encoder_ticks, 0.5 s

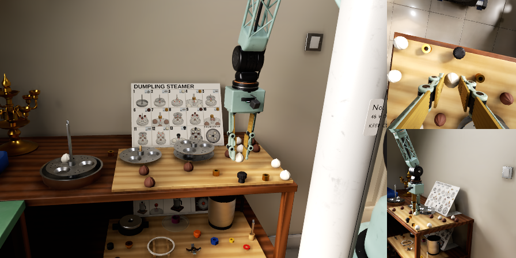R joints -4 44 110 1 25 0, 759 48 94, 0 1 -100, -6 100 1, 36. Torso joints 155. Camera -272 401 546, 93 -16 -32, -16 -99 3
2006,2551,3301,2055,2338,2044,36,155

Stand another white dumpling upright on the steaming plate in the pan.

1911,2536,3308,2047,2347,2156,30,155
